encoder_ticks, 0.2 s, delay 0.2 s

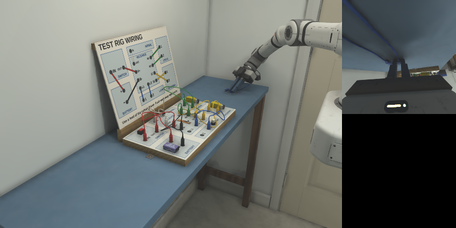R joints 51 88 35 42 83 50, 596 -423 836, 33 65 -68, -89 45 0, 10. Torso joints 613. Base. Camera 138 908 1346, 48 -77 -43, -85 -53 0
2627,3052,2441,2528,2992,2622,10,613,0,0,2048

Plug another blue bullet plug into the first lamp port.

2626,2985,2508,2528,2990,2621,0,613,0,0,2048
